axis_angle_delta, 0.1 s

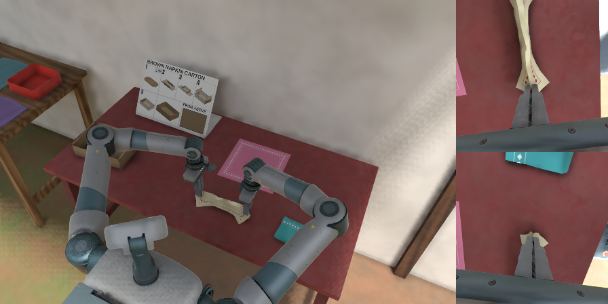R 596 -76 846, 0 7 -100, -100 -1 0, 2. L 595 140 846, 0 -8 -100, -100 -1 0, 2. Base. Camera -333 -410 2158, 65 30 -70, 43 -90 2

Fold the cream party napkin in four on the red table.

right position: 0.0 0.0 1.0; rotation: -0.66 0.75 -0.06 0.1; gripper: 0.5
left position: 0.0 0.1 1.1; gripper: 0.0
